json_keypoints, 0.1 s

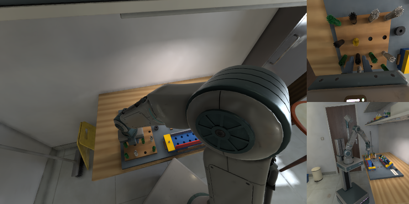R 88 422 74, 0 0 -100, 80 -60 1, 25. Base. Head 40 50. Camera -18 200 671, 49 41 -77, 64 -77 0
{"arm": {"points": [87.9, 422.1, 194.3, 70.3, 435.2, 74.2, 106.5, 408.1, 74.4]}, "base": [0.0, 0.0, 0.000], "head": [0.699, 0.877]}

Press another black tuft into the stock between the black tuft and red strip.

{"arm": {"points": [87.9, 422.3, 195.1, 80.3, 428.0, 75.1, 96.5, 415.8, 75.2]}}
